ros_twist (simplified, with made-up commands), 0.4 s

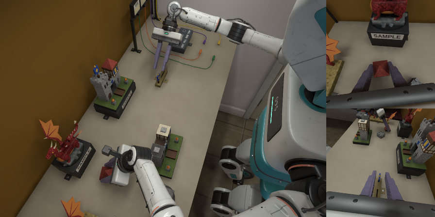R 592 -225 950, 3 72 -70, 100 -4 0, 29. L 635 278 865, 56 13 -82, 22 -98 0, 49. Base. Camera 349 446 1715, 17 -51 -84, -95 -31 0

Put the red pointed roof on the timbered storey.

right_twist: {linear: {x: 0.000, y: 0.000, z: 0.000}, angular: {x: 0.00, y: 0.00, z: 0.00}}
right_gripper: {position: 0.029}
left_twist: {linear: {x: -0.064, y: -0.108, z: 0.131}, angular: {x: 0.00, y: 0.00, z: -0.12}}
left_gripper: {position: 0.039}
cmd_vel: {linear: {x: 0.000, y: 0.000}, angular: {z: 0.000}}
